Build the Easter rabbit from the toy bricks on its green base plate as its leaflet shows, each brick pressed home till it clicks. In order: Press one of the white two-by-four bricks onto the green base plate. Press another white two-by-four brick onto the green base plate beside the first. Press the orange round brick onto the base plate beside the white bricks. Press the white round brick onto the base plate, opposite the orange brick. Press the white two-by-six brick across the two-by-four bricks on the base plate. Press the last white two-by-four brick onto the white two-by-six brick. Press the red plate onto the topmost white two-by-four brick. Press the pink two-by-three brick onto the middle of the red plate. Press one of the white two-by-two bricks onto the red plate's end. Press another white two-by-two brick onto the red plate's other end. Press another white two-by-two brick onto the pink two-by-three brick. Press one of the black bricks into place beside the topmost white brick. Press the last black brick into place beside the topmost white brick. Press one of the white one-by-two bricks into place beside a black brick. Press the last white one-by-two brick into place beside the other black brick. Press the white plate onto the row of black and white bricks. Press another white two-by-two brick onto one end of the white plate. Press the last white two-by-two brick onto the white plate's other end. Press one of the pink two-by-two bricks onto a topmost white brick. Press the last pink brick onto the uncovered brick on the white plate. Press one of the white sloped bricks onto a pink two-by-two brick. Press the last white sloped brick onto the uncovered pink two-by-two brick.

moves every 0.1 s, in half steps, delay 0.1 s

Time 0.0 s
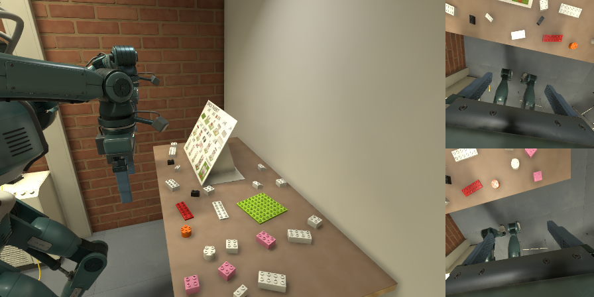C522 R446570366500600500527500404110e401502307 L426559444500600500526500404110e383516505

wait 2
R501498496500502500500
R503496487500504498500
R505496478500508498500
R507494471500510498500e482498486
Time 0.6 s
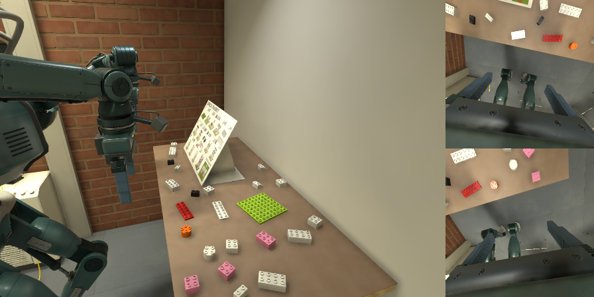C522 R447570364501600499525499403110e401502307 L426559444500600500526500404110e383516505

R507492463499514496500e477496483
R507490457500516494500e472500478
R506492449501518496500e470504473
R504492443501520496500e465506470
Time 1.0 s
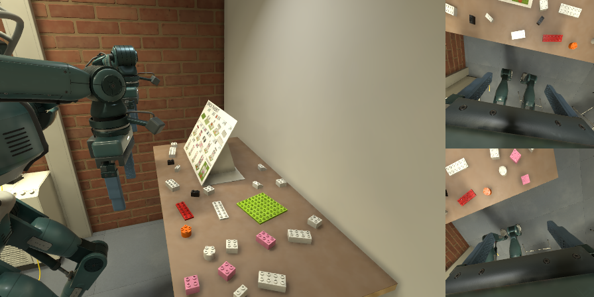C522 R448568356504600500515499401110e396502303 L426559444500600500526500404110e383516505

R503492439501522496500e463508468
R500496436503524497500e462514466
R497500433503526497500e460520465
R495504433505526497500e460524465
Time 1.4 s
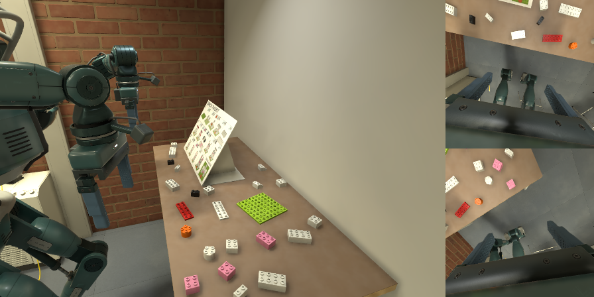C522 R449567343506600501498501400110e388504296 L426559444500600500526500404110e383516506

R492508436506526499500e460528465
R489514441508524500500e462534464
R486522446509524502500e464540466
R486526454511524501500e469548467
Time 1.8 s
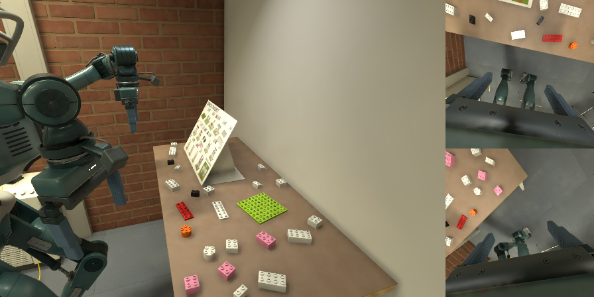C522 R447569330508600506479507402110e380511288 L426559444500600500526500404110e383516505

R486532462511522503500e474552470
R487538474512518505500e481554474
R488544485514516507500e488556478
R491546496514512507500e495562481
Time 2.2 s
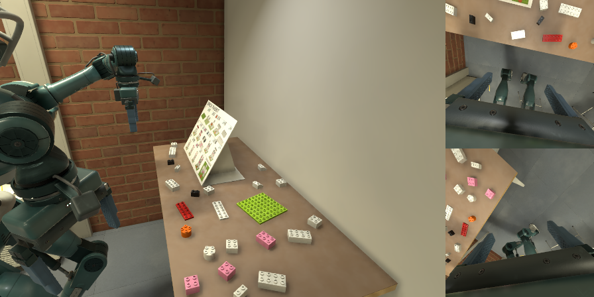C522 R444577322506599515463516408110e373525280 L426559444500600500526500404110e383517505

R492546508512510507500e502562485
R495546520510506508500e514564490
R499542529510502508500e519556495
R501540537508500506500e524552498
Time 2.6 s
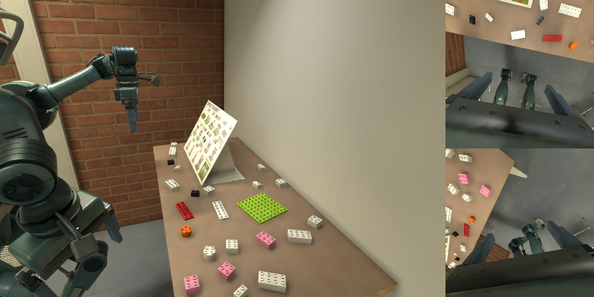C522 R443586325503597523458522412110e374535278 L426559444501600500526500403110e383516505

R503536543506498507500e532548504
R506530548505494505500e539540508
R507528550501492506500e540538512
R507520550499492504500e545534513
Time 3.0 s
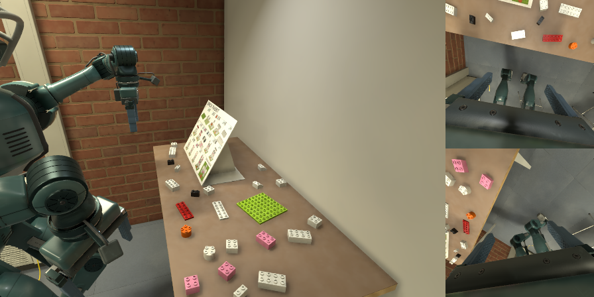C522 R444593334498596527459524412110e381545279 L426559444500600500526500404110e383516505

R507516552497490503500e546518517 Le500498500
R509510549494490501500e546508517
R509506549492488500500e549500521
R507504544491488498500e545496522
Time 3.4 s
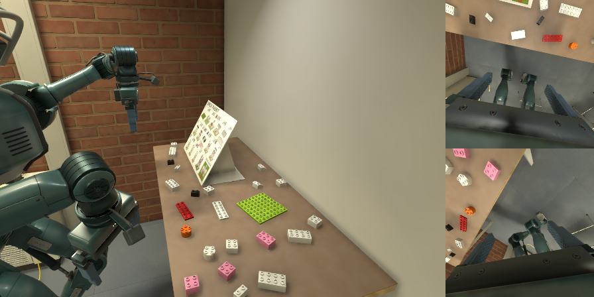C522 R445596346494597523466519408110e393549284 L426559444500600500526500404110e383516506

R507502533489490497500e538492519
R507498529489492497500e536488520
R509494527489492497500e535482522 Le498498500
R509494520489492497500e529480524
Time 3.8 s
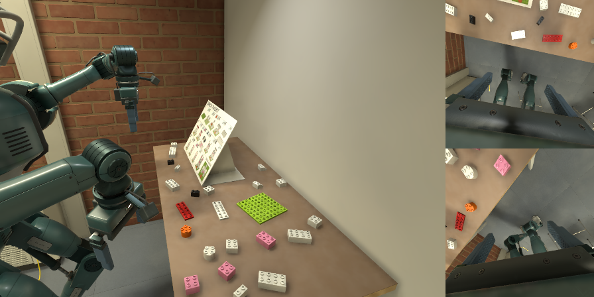C522 R447596352494599516472513405110e399548287 L426559444501600500526500404110e383516505

R508494516488494495500e526482520
R507494513488496495500e521480517
R506492509488496495500e519480516
R508492506491496496500e516482514
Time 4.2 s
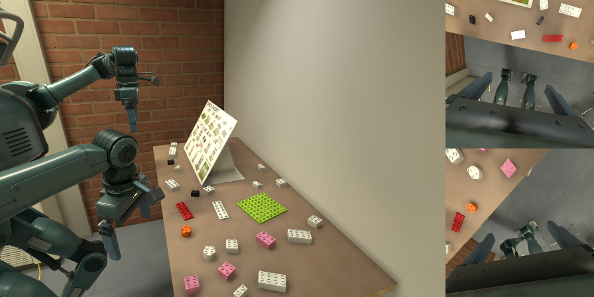C522 R449595355498600506477505403110e405543292 L426559444500600500526500404110e383516505

R505494505493496496500e511488510
R505496503493498498500
R502496501495500497500
R502498501498500499500e503492503
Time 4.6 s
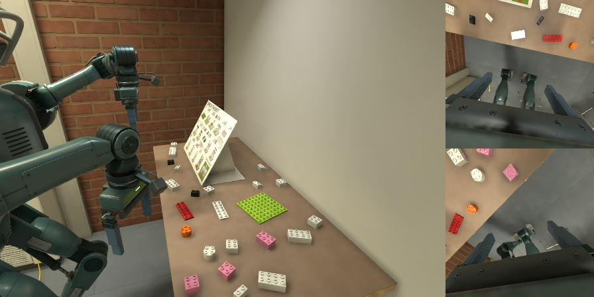C522 R450594356500600501478501402110e407541294 L426559444501600500526500404110e383516505

Re500490502
hold
hold
hold
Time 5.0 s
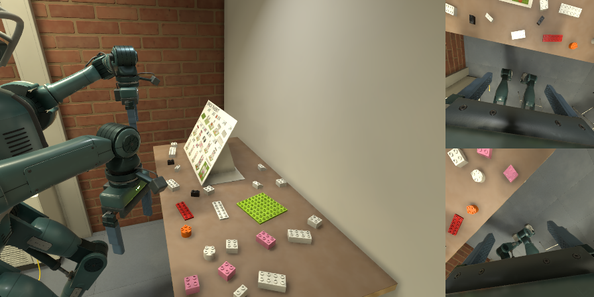C522 R450594356500600500478500402110e407540294 L426559444500600500526500404110e383516505

L492504510500500500460
L484510525500500500460
L475516539500500500460
L469518547500500500460
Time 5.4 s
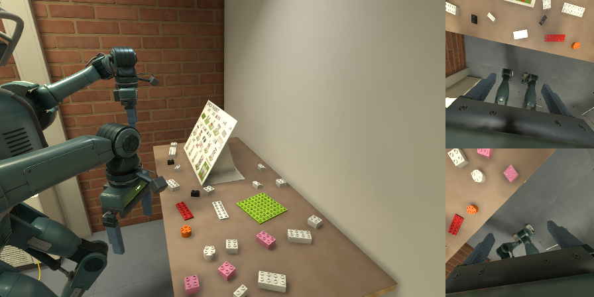C522 R450594356500600500478500402110e407540294 L424561447501600500526500403090e382517508

L473516540500500502463
L482512527
L491506515
hold
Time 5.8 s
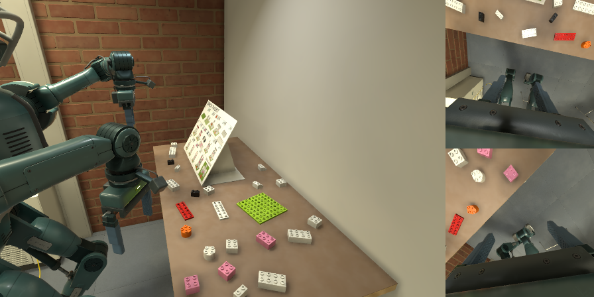C522 R450594356500600500478500402110e407540294 L419564455500600500526500403050e376520516

hold
L500500500
hold
B506497500
B515493501
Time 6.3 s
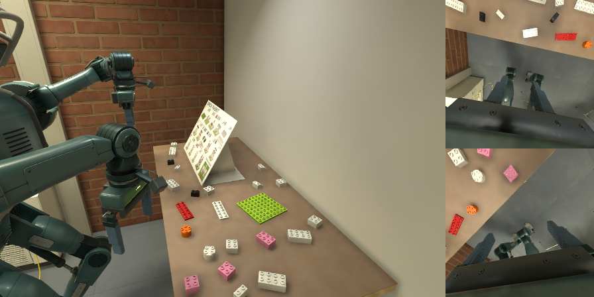C522 R450593356500600500478500402110e408540294 L419563455500600500526500403049e376520516

B527488502
B537483502
B545479502
B552476502
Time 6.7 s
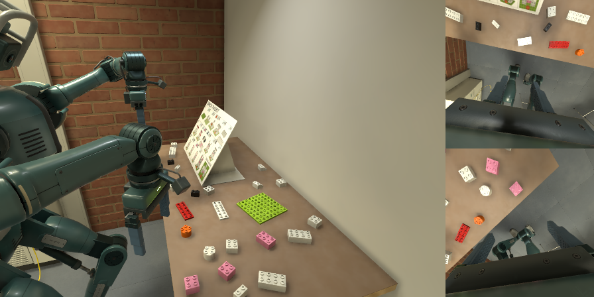C522 R463593354500600500479500402110e419540293 L432564454500600500527500404049e386520515

B557474503
B561473503
B562472503
B560473503
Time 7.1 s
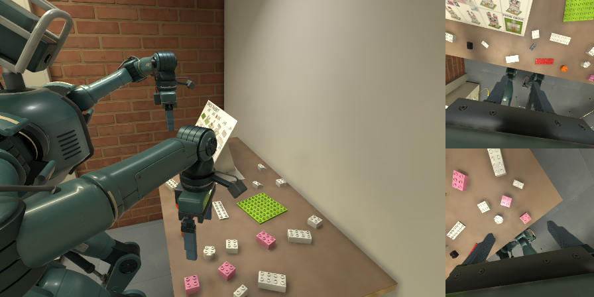C522 R490594351500600500480500402110e445540289 L458564450500600500527500404049e411520511

B555475503
B550477503
B543480503
B534484502
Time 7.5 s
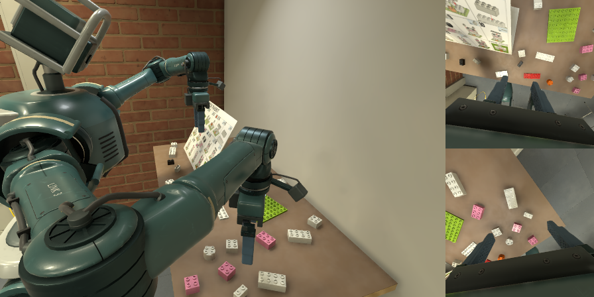C522 R516594349500600500481500402110e472540286 L483564448500600500528500404049e436520508

B523490501
B512495500
hold
hold
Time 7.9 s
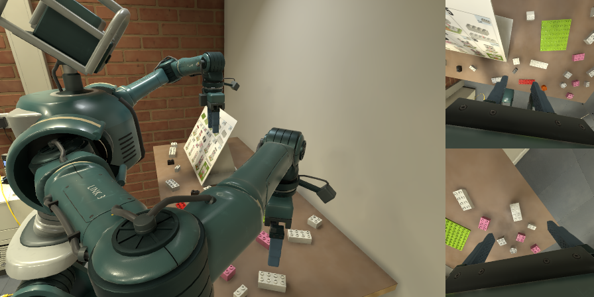C522 R526594348500600500481500402110e485540285 L492564447500600500529500404049e447520506

hold
hold
hold
R502516501500500500460
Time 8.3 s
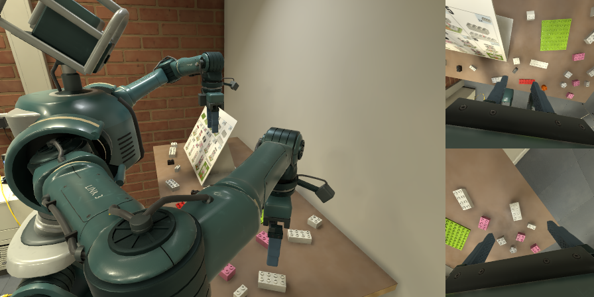C522 R525594348500600500481500402110e484540285 L492564447500600500529500404049e447520506

R505534503500500500460
R507554504500500500460
R508566506500502500460
R508574506500502500460
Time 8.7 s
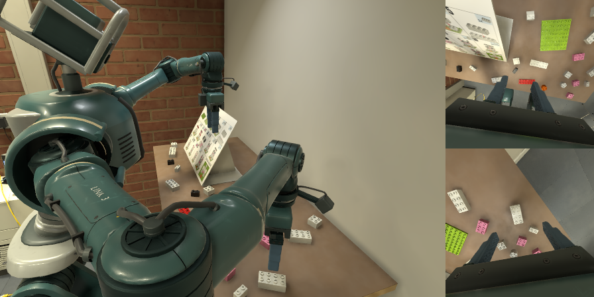C522 R526602349500600500481500402088e485541286 L492564447500600500529500404049e447520506

R510572506500500500465
R507560504500500498500
R505544503
R505526503
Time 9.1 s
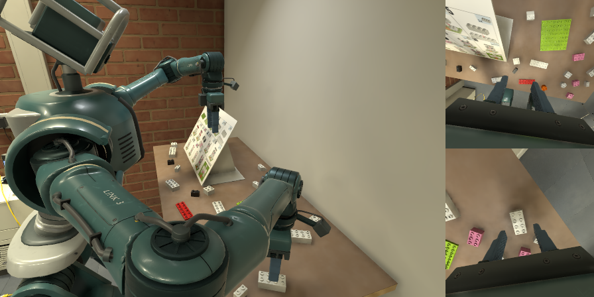C522 R528616350500600500480500402052e488546288 L492564447500600500529500404049e447520506

R502514501
R500508500
hold
hold
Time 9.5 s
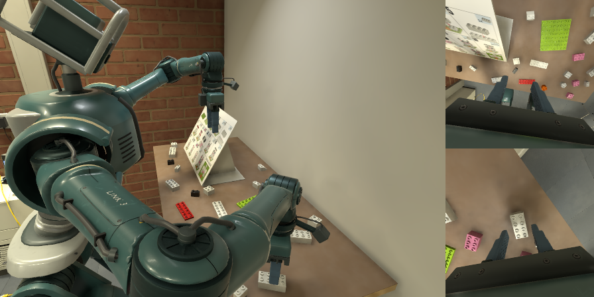C522 R528619350500600500480500402048e489547289 L492564447500600500529500404049e447520506

R500500500
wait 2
R499512502
R499526504500502502500
R499538502e508504508
R500540500
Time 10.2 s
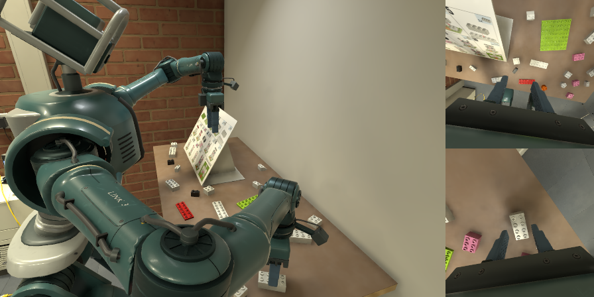C522 R528621351500600500480500402048e489548289 L492564447500600500529500404049e447520506

R502530500
R500516500
R500506500
hold
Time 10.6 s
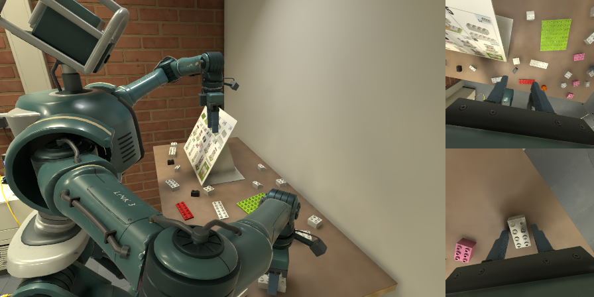C522 R528628351499600500479500402048e490549291 L492564447500600500529500404049e447520506

hold
R500500500500500500472
hold
hold
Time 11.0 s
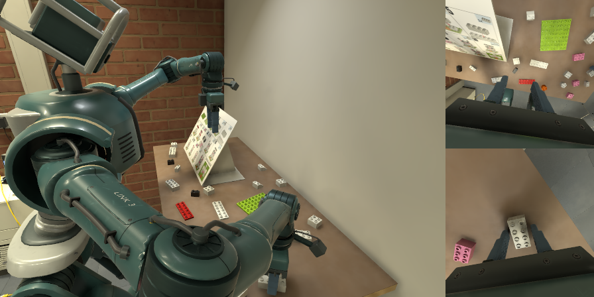C522 R528628351500600500479500402037e490549290 L492564447500600500529500404049e447520506

hold
hold
hold
R500498500
R500486502500498500500
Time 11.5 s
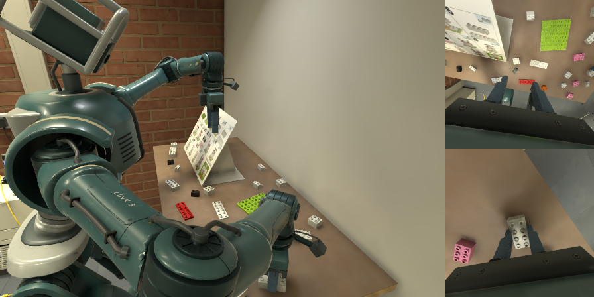C522 R528628351500600500479500402030e490549290 L492564447500600500529500404049e447520506

R501470506500494500500
R504460524500488500500
R505458544500482500500
R510462570500474500500
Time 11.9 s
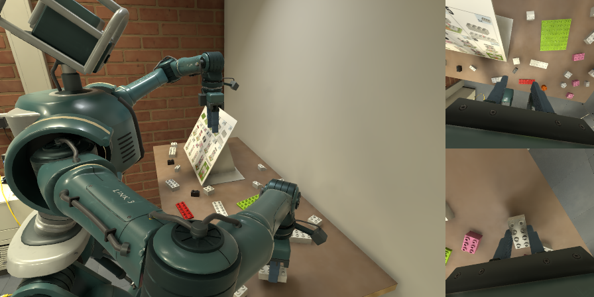C522 R529622354500600500485500401030e491548291 L492564446500600500529500404049e447520506

R514470587500470500500
R515478597500470500500
R515484599500470500500
R515490599500468500500e543494588
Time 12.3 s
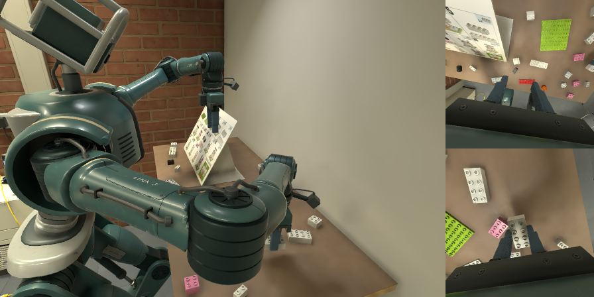C522 R531616372499600500506500400030e500546303 L492564447500600500529500404049e447520506

R513494600500468500500e535494590
R513496600501470498500e531498589
R515500597501470498500e523504589
R515504599502468500500
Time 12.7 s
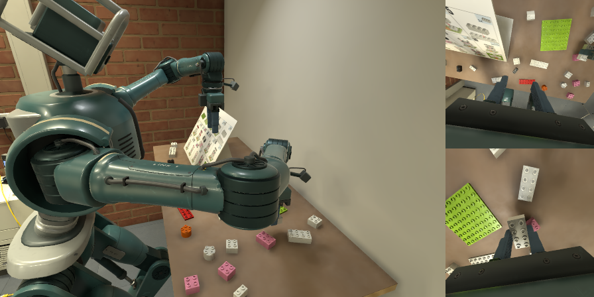C522 R535614396500600500532500405030e509545327 L492563446500600500529500404049e447519506

R515514597500470500500
R514516587500472500500
R510522570502478500500
R508526547501484498500
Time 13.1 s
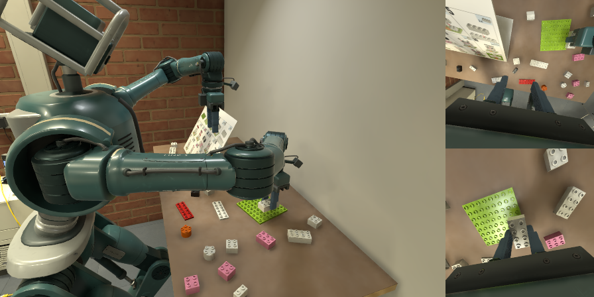C522 R537618414499600500550500413030e510549346 L492564447500600500529500404049e447520506

R505528528501488498500
R503522514
R501514504500498500500
R500506500
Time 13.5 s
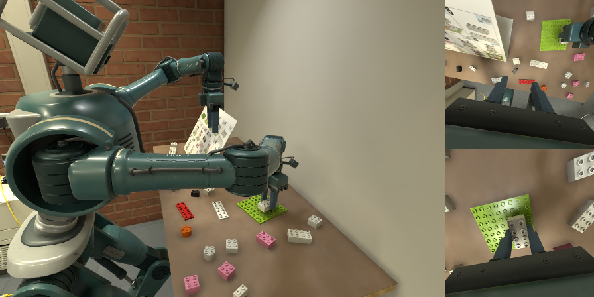C522 R538622418500600500555500416030e510551350 L492564447500600500529500404049e447520506

R500504500
hold
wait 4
R500504500
R500510498498502500500
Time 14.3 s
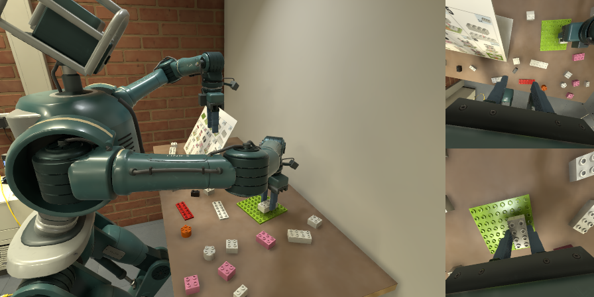C522 R538623418500600500555500416030e510552351 L492564447500600500529500404049e447520506

R500512498
R502508500
R502506500
R502504500
